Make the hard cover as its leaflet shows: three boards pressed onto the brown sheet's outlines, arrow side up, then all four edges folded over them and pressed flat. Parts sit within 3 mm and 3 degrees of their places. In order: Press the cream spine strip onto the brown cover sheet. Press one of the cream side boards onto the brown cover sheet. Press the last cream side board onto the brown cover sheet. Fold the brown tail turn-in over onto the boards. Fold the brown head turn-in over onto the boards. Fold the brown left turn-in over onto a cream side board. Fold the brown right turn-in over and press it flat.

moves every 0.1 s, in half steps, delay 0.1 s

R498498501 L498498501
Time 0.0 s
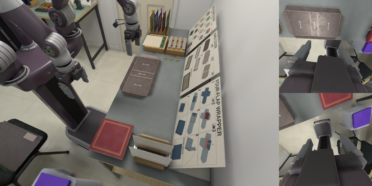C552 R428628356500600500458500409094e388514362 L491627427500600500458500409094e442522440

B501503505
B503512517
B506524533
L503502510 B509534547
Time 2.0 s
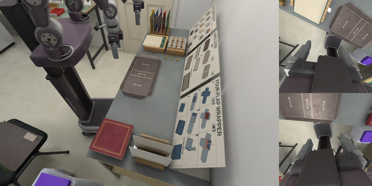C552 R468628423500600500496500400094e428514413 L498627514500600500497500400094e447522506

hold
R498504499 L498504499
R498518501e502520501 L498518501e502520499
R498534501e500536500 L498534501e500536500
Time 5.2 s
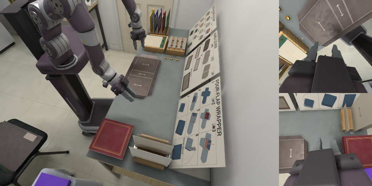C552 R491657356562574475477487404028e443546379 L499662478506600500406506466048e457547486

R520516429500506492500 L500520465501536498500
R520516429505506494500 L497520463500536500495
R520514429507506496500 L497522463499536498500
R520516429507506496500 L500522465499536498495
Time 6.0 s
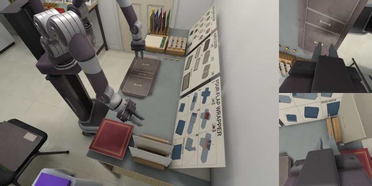C552 R501666324567571478470499405025e443560358 L500673460508600499403508524028e460556475

R507504475 L499510482
L498502499499506498500
R499496502
hold
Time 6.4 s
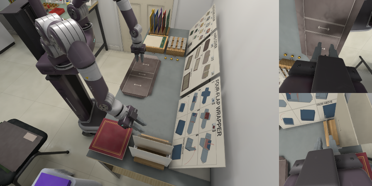C552 R502666322567571479470500405025e443561356 L500674459509600498405509530028e461557474

hold
L500498500
hold
R499496502
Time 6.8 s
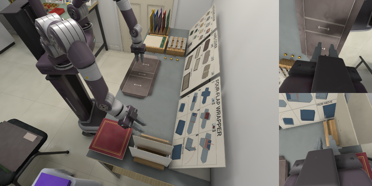C552 R502666322567571479470500405025e443562356 L500673459509600498405509530028e461557474

R497494505 L497496505
R497494505
hold
hold
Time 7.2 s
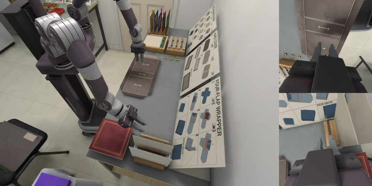C552 R502666322567571479470500405025e443561356 L500673459509600498405509530028e461557474

R512514492502500506500
R528530483504500513500
R537540478505500517500
R540546475506500519500
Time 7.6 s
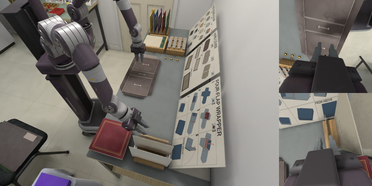C552 R507672319561577481470500405025e448567355 L500673459509600498405509530028e461557474

R537544478504500513500
R532540482500500508500
R528536487
R523530493500502500500
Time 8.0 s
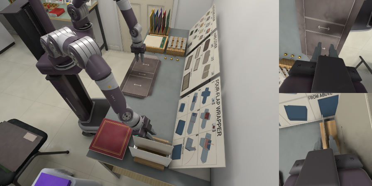C552 R516683314555582483470500405025e454578353 L500673459509600498405509530028e461557474

R512516498
hold
hold
hold
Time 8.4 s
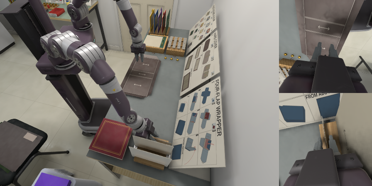C552 R517685314555582483470500405025e455580353 L500673459509600498405509530028e461557474

hold
R499498502500500500475
hold
hold
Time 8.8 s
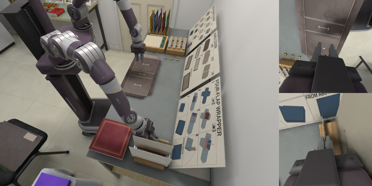C552 R517685314555582483470500405001e455581352 L500673459509600498405509530028e461557474

hold
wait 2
R497472503
R497446505
R504436520510500497500
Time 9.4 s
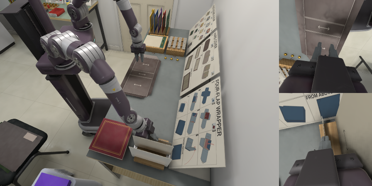C552 R517679314555582483470500405001e454576353 L500673459509600498405509530028e461557474

R508440541519500494500
R511458564527500492500
R511480583533500490500
R503490597533498490500
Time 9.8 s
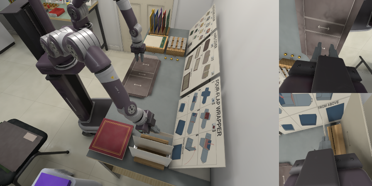C552 R519671324558581495470516406001e454568356 L500673459509600498405509530028e461557474

R492496609528498489500
R484500613524500490500
R482504612523500493500
R480506613523498493500
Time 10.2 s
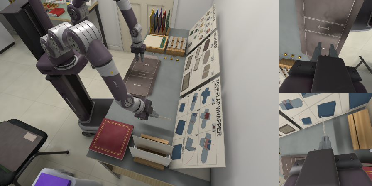C552 R518671347564576510471536411001e455564362 L500673459509600498405509530028e461557474

R480506613523498493500 L498498501
R481506610521498494500
R481506610521498494500
R479508611521498494500
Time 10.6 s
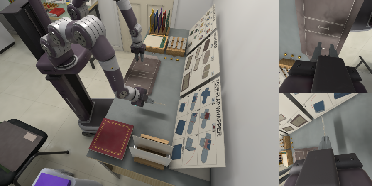C552 R514673373568570524474553419001e459565369 L500673459509600498405509530028e461557474

R479508611520500492500
R481510608520500492500
R481510608521498494500
R481512610521498494500
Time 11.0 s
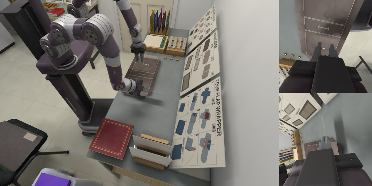C552 R510675394571563532476564427001e465570379 L500673459509600498405509530028e461557474

R481514608519498494500
R481514608519500492500
R481512608520500492500
R480514606519498494500
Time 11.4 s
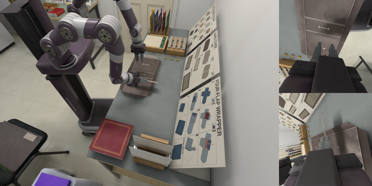C552 R507678420574553542480576438001e471579395 L500673459509600498405509530028e460557474

R482516604519498494500
R486524590517500493500
R491532572513500494500
R498538547
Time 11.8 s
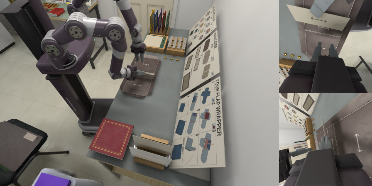C552 R504683438575546547483583447001e472590414 L500673459509600498405509530028e460557474

R500538527506500498500
R500522513
hold
hold
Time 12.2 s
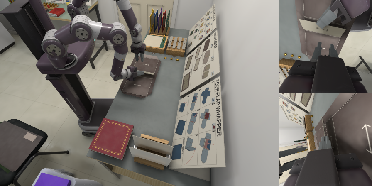C552 R504689443576543549484585450001e472596417 L500673459509600498405509530028e460557474

hold
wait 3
R499500498
hold
hold
